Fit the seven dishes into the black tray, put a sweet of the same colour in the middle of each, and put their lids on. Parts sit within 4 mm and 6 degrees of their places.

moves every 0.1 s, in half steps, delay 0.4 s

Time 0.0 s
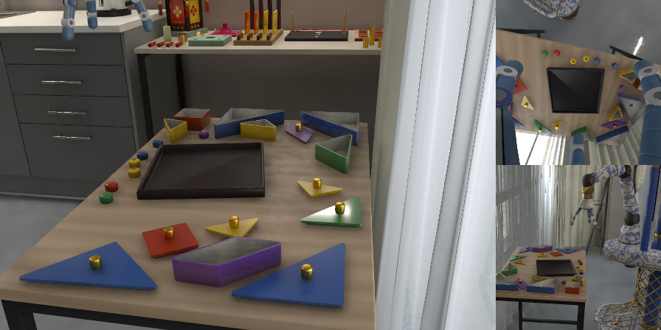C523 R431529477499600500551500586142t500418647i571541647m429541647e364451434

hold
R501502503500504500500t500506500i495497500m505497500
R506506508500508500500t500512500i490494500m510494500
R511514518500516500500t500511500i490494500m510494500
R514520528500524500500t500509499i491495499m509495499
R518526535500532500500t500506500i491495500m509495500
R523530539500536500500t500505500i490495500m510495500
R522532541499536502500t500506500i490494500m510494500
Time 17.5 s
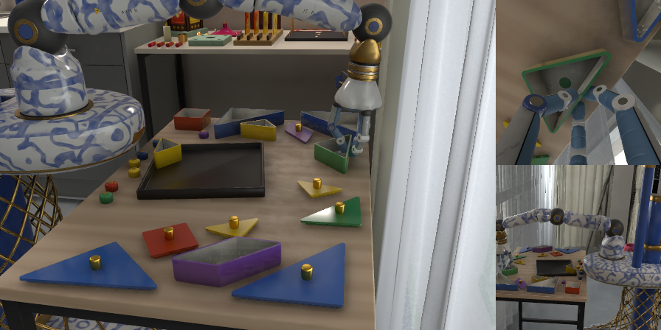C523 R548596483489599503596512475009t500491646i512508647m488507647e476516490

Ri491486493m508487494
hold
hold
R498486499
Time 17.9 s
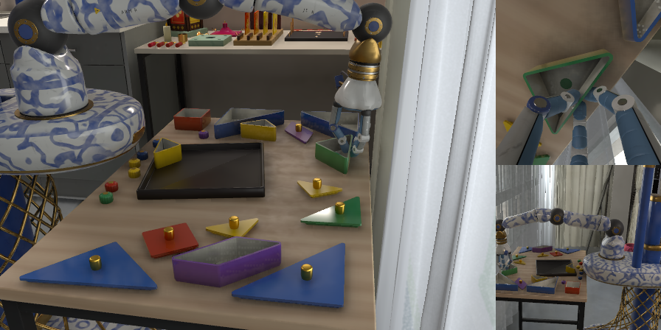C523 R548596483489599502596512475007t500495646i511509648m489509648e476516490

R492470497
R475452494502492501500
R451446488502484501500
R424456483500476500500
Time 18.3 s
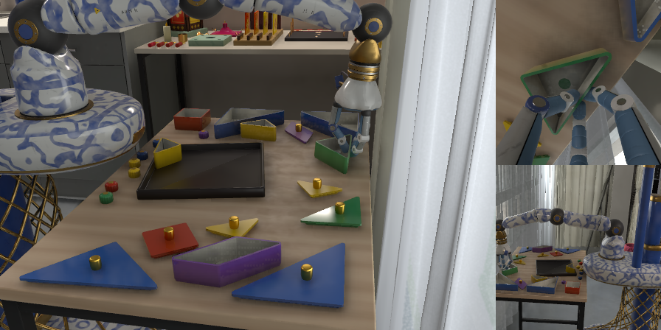C523 R548596483489599502596512475006t500494646i511507647m489508647e476516490

R404472478500470500500
R392486476499466502500
R392494476499464502500
R392498476499464502500
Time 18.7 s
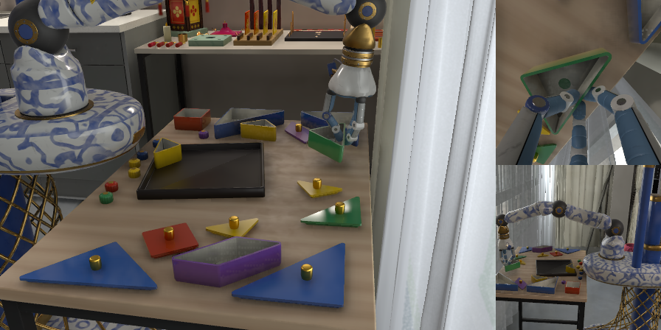C523 R545589482489599503597512479006t500494646i511507647m489508647e472502489

R391500474499466502500
R391500474501466503500
R392500476501464503500
R392500476499464502500
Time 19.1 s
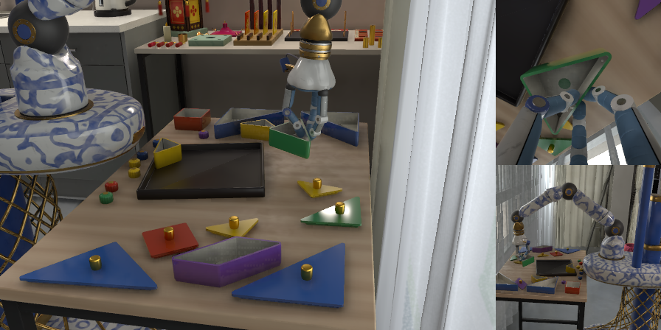C523 R521584476489599500599511504006t500494646i511507647m489508647e459479487

R391500474499466504500
R391500474499466504500
R393500474499466502500
R398502476499468502500
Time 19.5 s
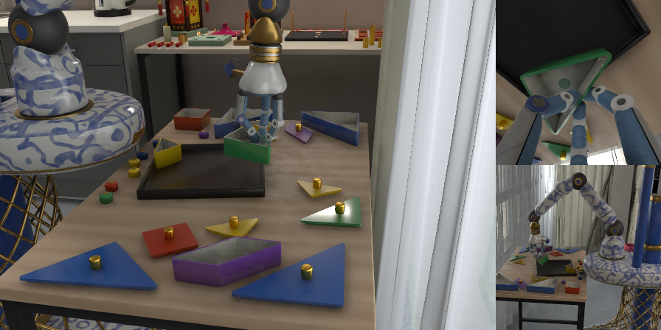C523 R498584471490599497595510530006t500494646i511507647m489508647e445466484

R412504479499472502500
R436508485501478503500
R457510490501486503500
R479506495499494502500
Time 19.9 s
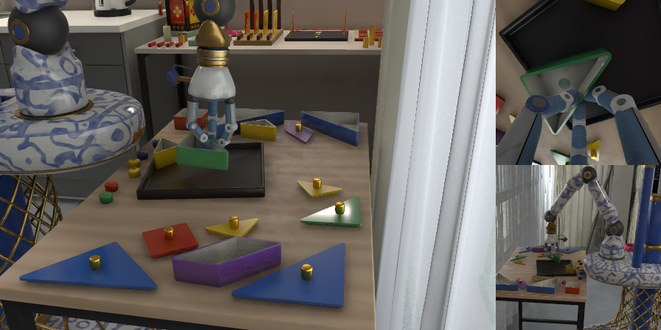C523 R475584465491599494584511553006t500494646i511507647m489508647e432457482

hold
R500500500499500502500
hold
R502500501500500500500
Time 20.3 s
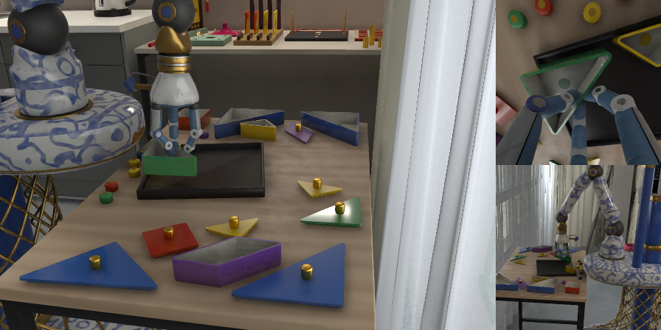C523 R460585461492599493574510566006t500494646i511507647m489508647e424454482

R502508501504500495500
R502518501505500491500
R500528500505500491500
R498532499
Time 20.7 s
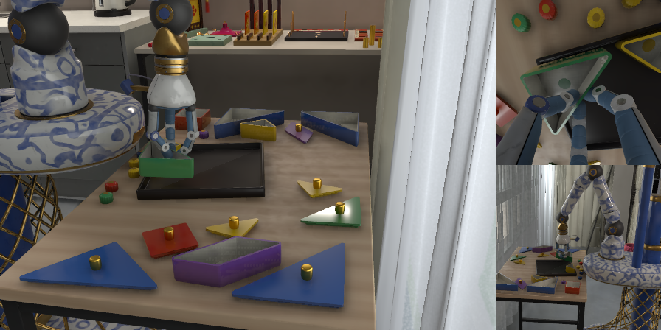C523 R459586461491599493573511567006t500494646i511507647m489508647e425454482

R497528497
R499520497501500498500
R498510499
hold
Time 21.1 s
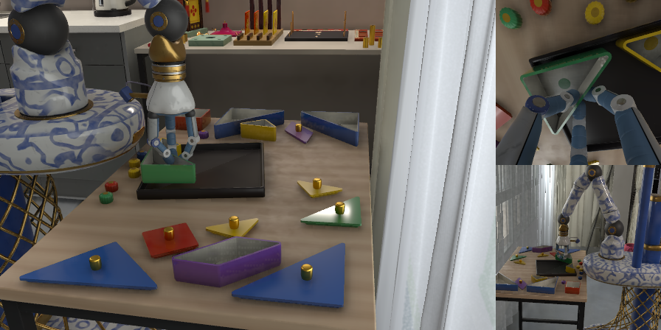C523 R460589461496600496574506567006t500494646i511507647m489508647e426455479

hold
R500502500t500501499i500499499m500499499
Rt500501500i500499500m500499500
Rt500500499i501500500m499500500
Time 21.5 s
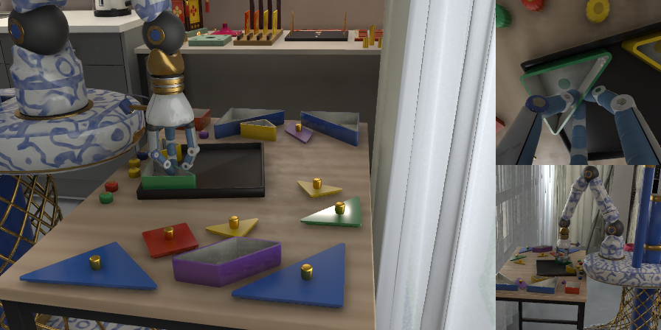C523 R459594461497600497574504567006t500494646i511507647m489508647e429457476

Rt500500499i501500500m499500500
R500502500t500499500i502501500m498501500
Rt500498500m497501500
Rt500493500i505502500m494502500
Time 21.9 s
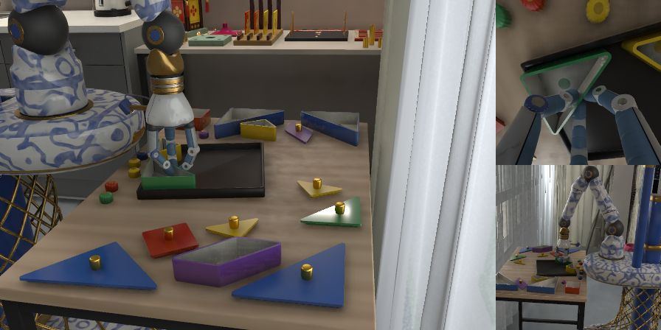C523 R459594461498600497574504567008t500492646i511508647m489508647e429457476

Rt500485500i510504500m490504500
hold
Ri505502500m495502500
hold
hold
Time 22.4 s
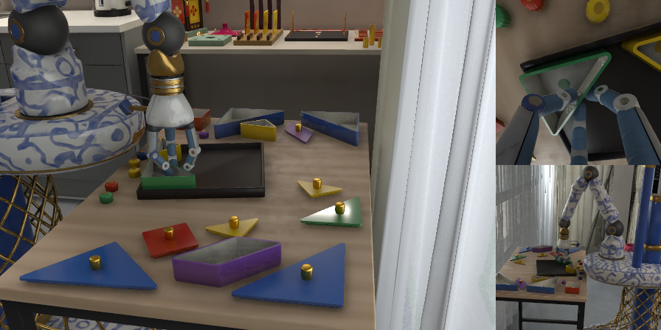C523 R459594461497600497574504567013t500489646i513509647m486510647e429457476

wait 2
R501498503
R501486503
R501470504
R502452518500506500500
R506446540499514502500
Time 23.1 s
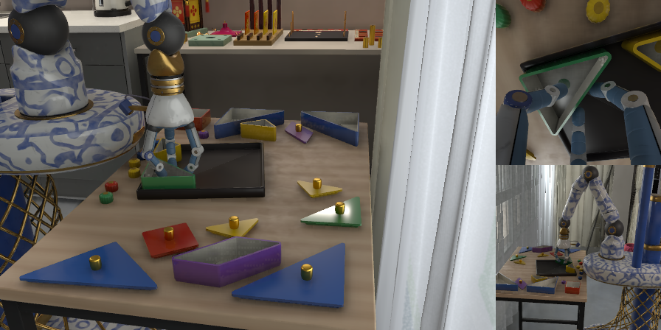C523 R459594461497600497574504567033t500476646i521512647m478513647e429457476

R510460571499524502500
R514480596499530502500
R515494606499534502500
R514498610501536504500
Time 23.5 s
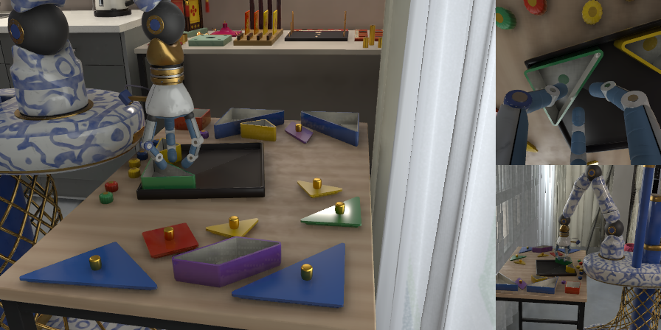C523 R459590462497600496574504567033t500476646i521512647m478513647e424454480

R516500611501538504500
R516502611501536503500
R516502611501536503500
R516502611503536503500
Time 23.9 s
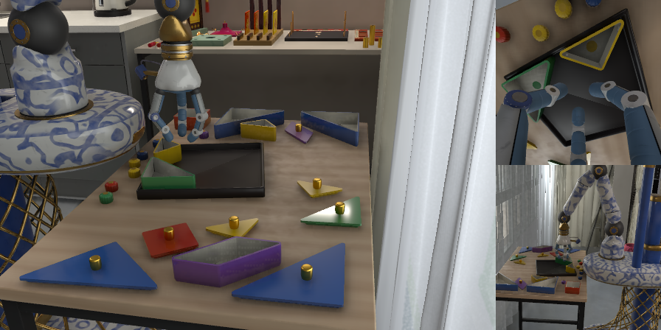C523 R462582481495600496587506549033t500476646i521512647m478513647e421451490

R516502609503536503500
R514502610503536503500
R514502610501536503500
R515504606501536503500
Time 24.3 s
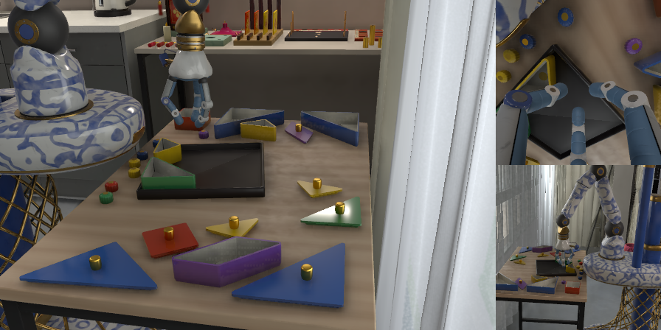C523 R464582504491600496597509524033t500476646i521512647m478513647e425452498

R515508600503534503500
R513514587504530501500
R509520562504520501500
R505520535502512501500
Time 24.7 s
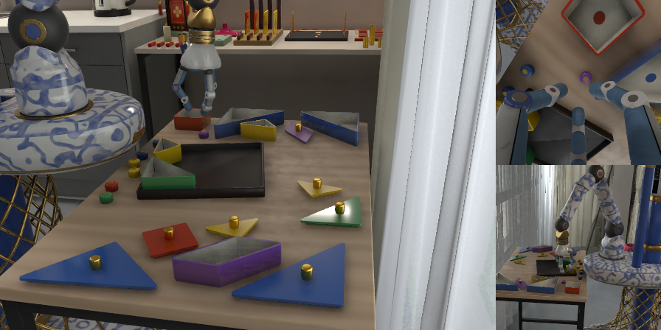C523 R467583528489599499599511497033t500476646i521512647m478513647e430455507

R502514513
hold
R500500500
hold
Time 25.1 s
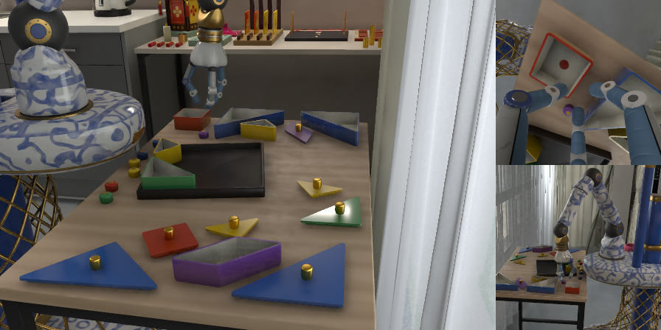C523 R470585546487599502596513476033t500476646i521512647m478513647e436460515

R500500500
R497508495
R496518492
R496528494
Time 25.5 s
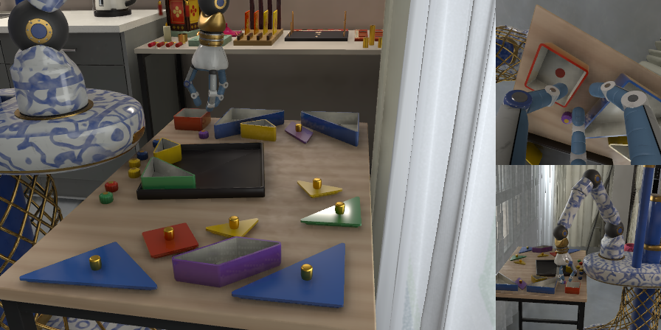C523 R470587548487599503596513474033t500476646i521512647m478513647e437461517

R495532496503500499500
R494526500
R495516503
R495508503
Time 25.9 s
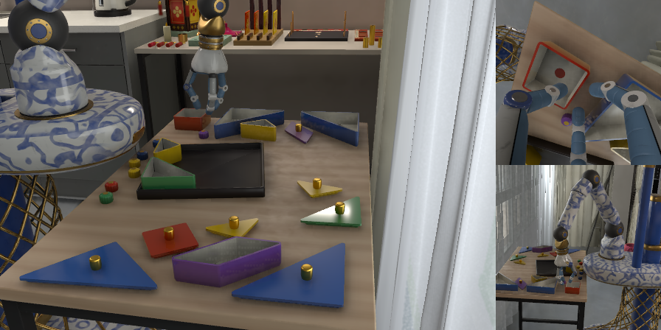C523 R469590547487599503596513474033t500476646i521512647m478513647e438461517

R498504499
hold
hold
Rt500509500i492495499m508495499
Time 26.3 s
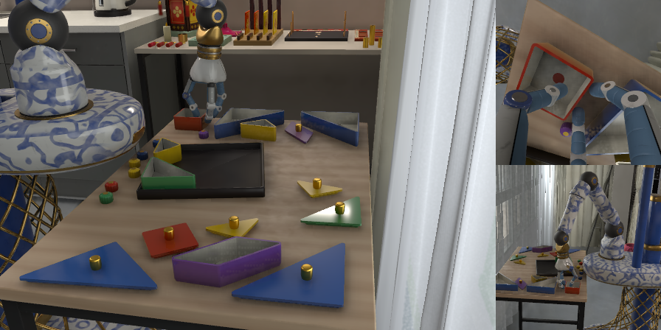C523 R468595547487599504596513475033t500476646i521512647m478513647e441464518

Rt500515500i489494500m511494500
Rt500516499
Rt500512498
Rt500507498i497498499m503498499
Rt500510497i497497498m504497499
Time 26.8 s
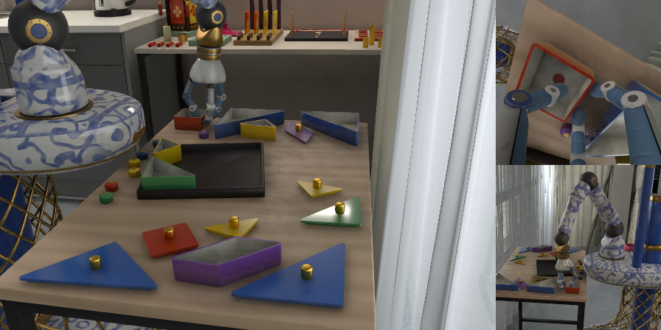C523 R468595547487599504596513474030t500477646i520512647m480512647e441464518

Rt500513495i495495497m505495497
Rt500516493i494493496m506493496
Rt500516491i493490495m507490495
Rt500516490i492487493m507488494
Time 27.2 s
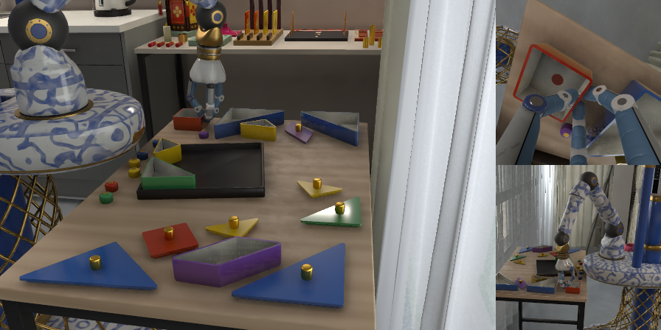C523 R468595547487599504596513474009t500492646i512508648m488508648e441464518

Rt500515489i492485492m508485492
hold
R500496500
R500486500
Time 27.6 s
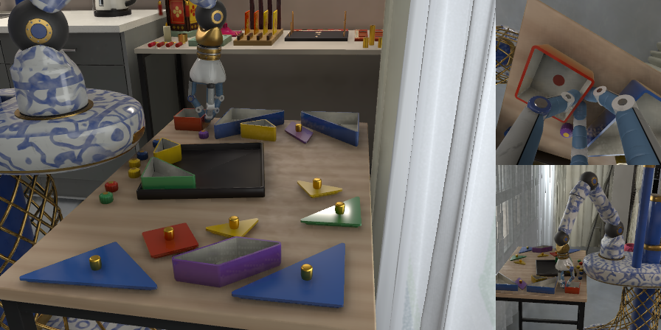C523 R468595547487599504596513474007t500495646i511509648m489509648e441464518

R499472497500498500500
R499452489500494500500
R499436477500490500500
R499436453499480502500
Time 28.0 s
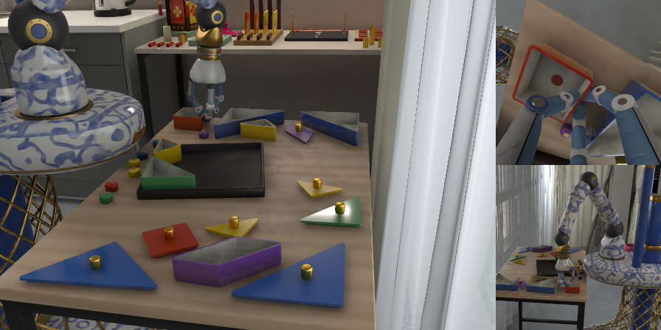C523 R468595547488599504596513474006t500494646i511507647m489507647e441464518

R498446432499470502500
R498464419500464500500
R496482418500464500500
R498494417497464501500
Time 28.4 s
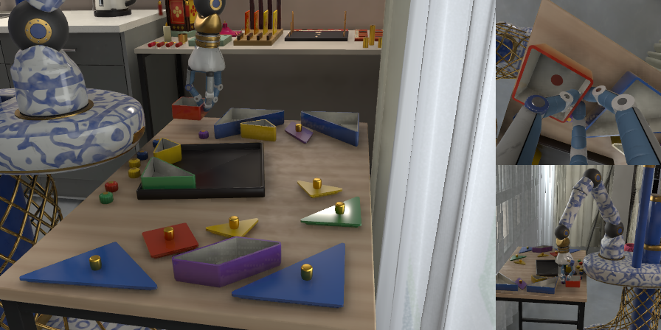C523 R468586545488599504597513479006t500493646i511507647m489507647e435459514

R498500417497464501500
R496500417499462502500
R498500417500462500500
R498500419500464500500
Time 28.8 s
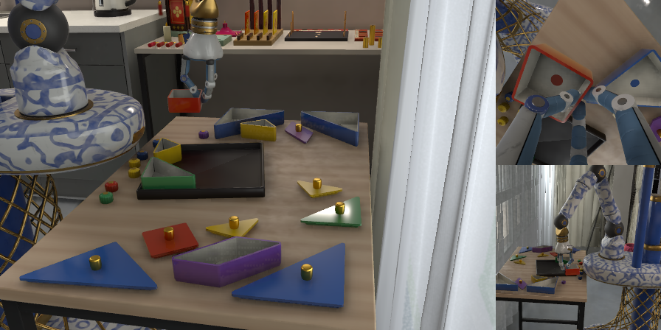C523 R468578529487599501599513503006t500493646i511507647m489507647e427454505

R498498417498464499500
R496500417497464501500
R498502419499464502500
R498502425499466502500
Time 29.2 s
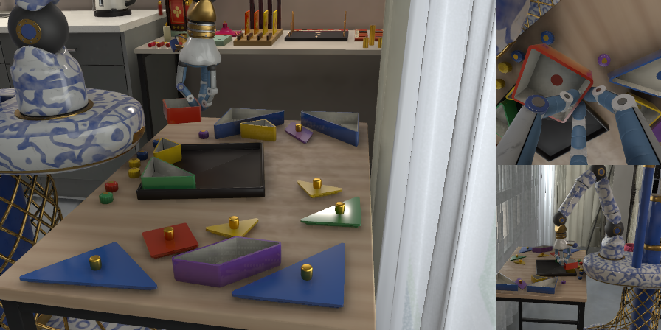C523 R467578511487599498595513530006t500493646i511507647m489507647e425452499

R499504434498470499500
R498506451498476499500
R498508468498486499500
R499504485497494501500
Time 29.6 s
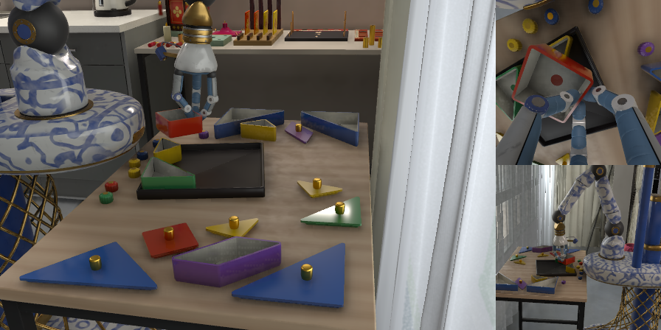C523 R467578495488599495585513551006t500493646i511507647m489507647e424452494

hold
R500500500500500500500
hold
hold
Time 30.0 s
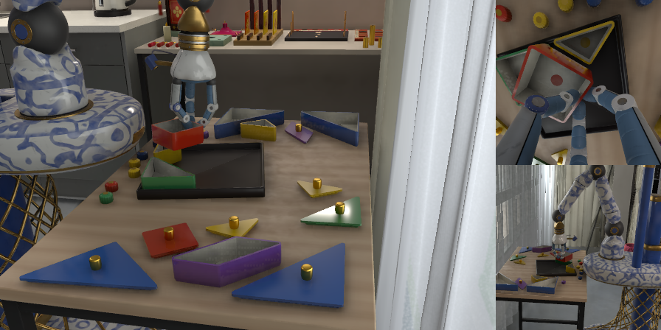C523 R467579482489599493573512568006t500493646i511507647m489507647e424452490

R502512501501500496500
R502526501504500493500
R500536500504500495500
R498540499
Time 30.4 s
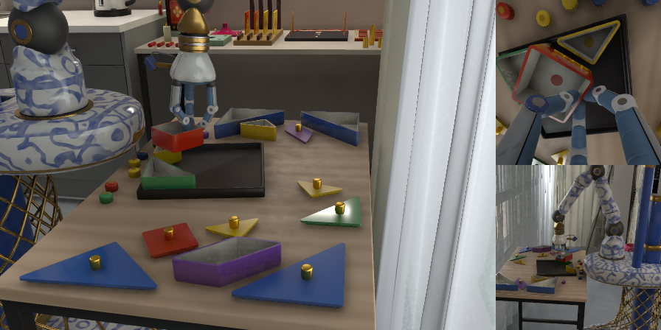C523 R467580481489599493572513568006t500493646i511507647m489507647e424452490

R498538499
R498536499
R496530501
R496520501
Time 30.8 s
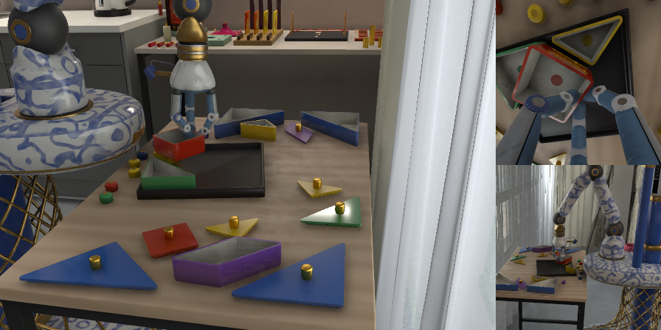C523 R467585481492600495572509568006t500493646i511507647m489507647e427454489

R498508499
hold
R500500500
hold
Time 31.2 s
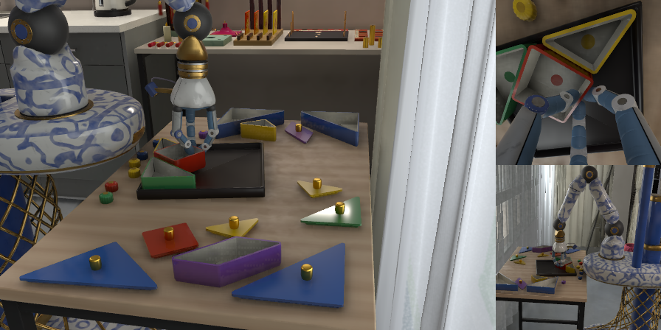C523 R467592481492600495572509569006t500493646i511507647m489507647e434457487

Rt500502499i499499500m500499500
Rt500501500i500499500
Rt500500499i501500500m499500500
Rt500500499i501500499
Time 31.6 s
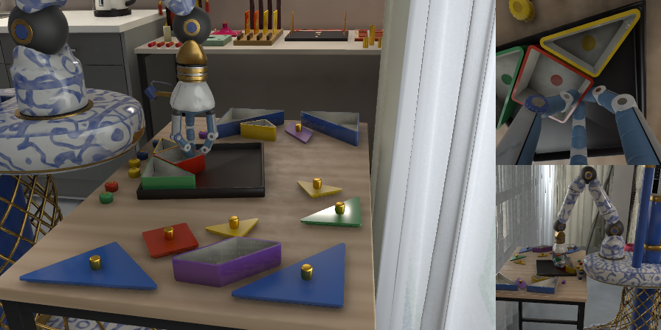C523 R466594481493600495572509568006t500493646i511507647m489507647e435458487

R500502500t500499499i502500499m498500499
Rt500498500i502501500m498501500
Rt500493500i506502500m494503500
Rt500485500i510505500m489505500
Rt500486501i509504500m491504500
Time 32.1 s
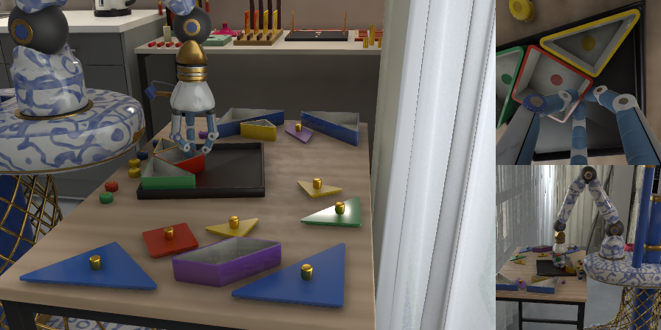C523 R466594481493600495572509568009t500491646i512508647m488508647e435458487

Rt500491501i505502500m495502500
hold
hold
hold
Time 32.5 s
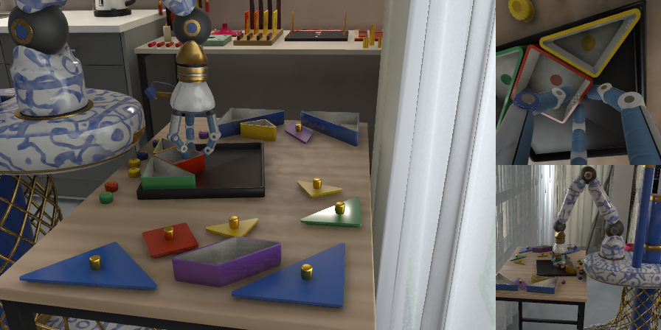C523 R466594481493600495572509568026t500481646i518511646m481511646e435458487

R502500501
R503496503
R501484503
R501470503
R509454510501504498500
R523446525501506498500
R545460547500512500500
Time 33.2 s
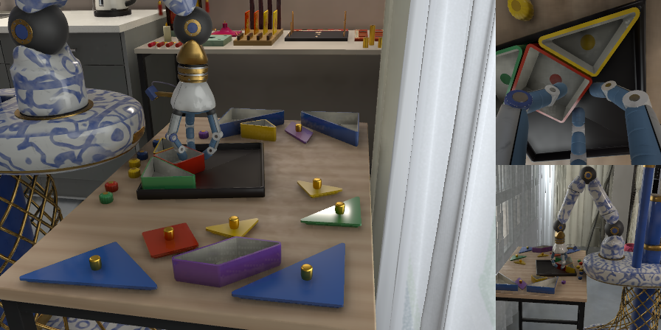C523 R467594482493600495572509568034t500475647i522512646m478513647e435458488

R564478566502516501500
R574492575502518501500
R574498575501520498500
R574500575501520498500
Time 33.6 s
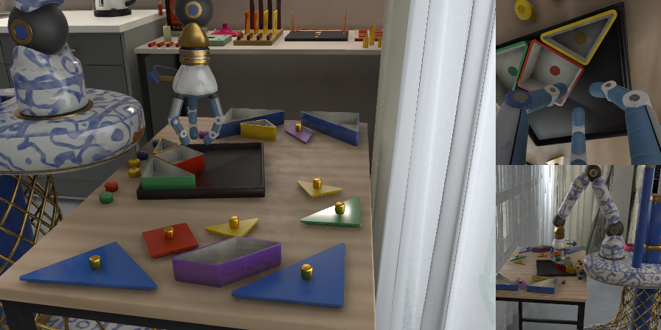C523 R469585484494600495574508567034t500475647i522512646m478513647e428454490

R574500575501520496500
R574500575501520496500
R574502575501518496500
R569508570501516498500
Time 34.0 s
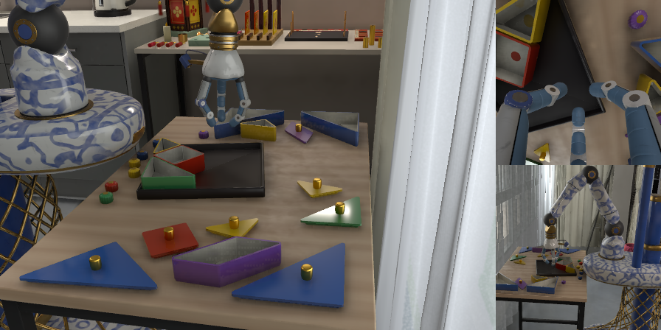C523 R484582499493600496582508556034t500475647i522512646m478513647e436458495

R558514560503516499500
R541518541503512499500
R524518523501506498500
R510512508
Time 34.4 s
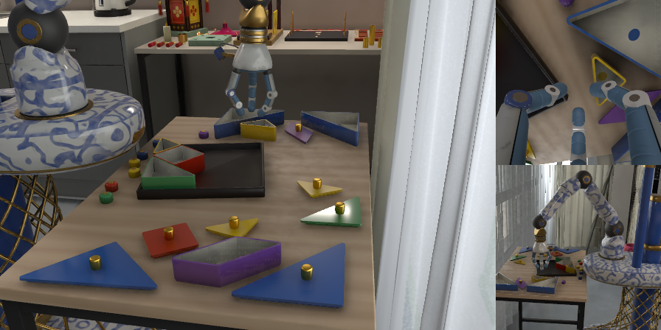C523 R499582516493600497590507544034t500475647i522512646m478513647e446464502

hold
R500500500501500498500
R500498500
R498500499t500503500i498499500m502498500
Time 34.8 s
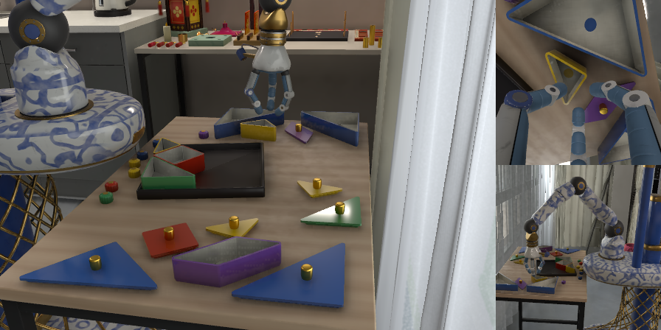C523 R509586526493600498593507536034t500475647i522512646m478513647e453472507

R498508499t500504499i496498499m504497499
R498520499t500514494i483490492m517490492
R498530499501500498500t500502500i497499500m503499500
R496534499t500508497i490494495m510494495
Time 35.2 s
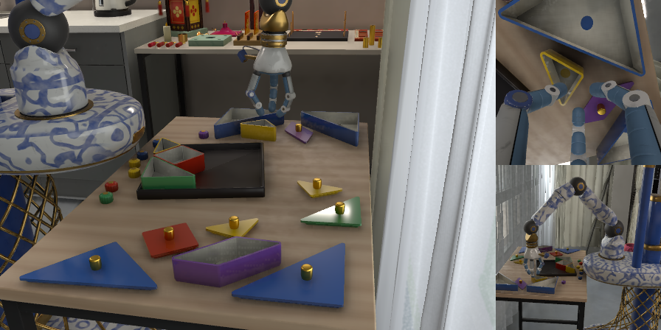C523 R509587526494600498593506536034t500475647i522512646m478513647e453472508

R494528498t500495503i506504504m494504504
R492520497i505503503
hold
R499502497
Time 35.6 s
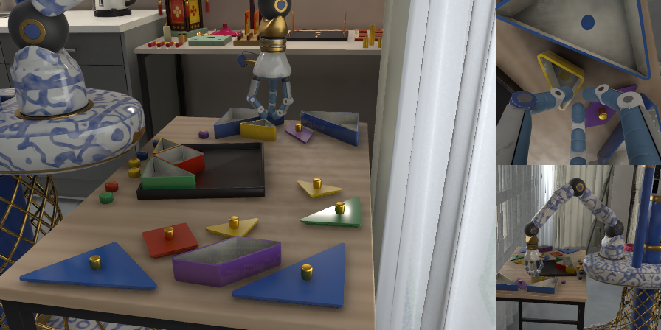C523 R509590526494600498593506536012t500485644i511507643m489506643e455473508

hold
hold
Rt500509500i493496500m507496500
Rt500516498
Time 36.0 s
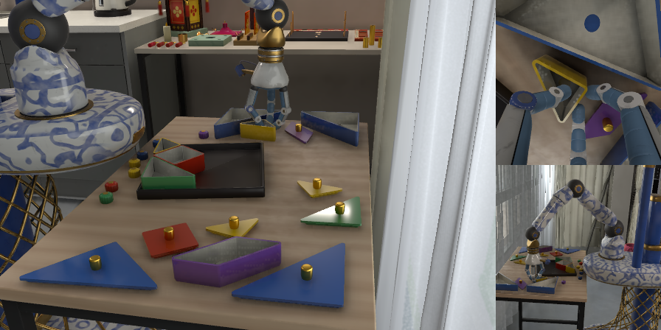C523 R508595526495600498593506536022t500480646i516510646m484510646e456475508

hold
hold
Rt500508497i497497499m503497499
Rt500511495i495495498m504495498
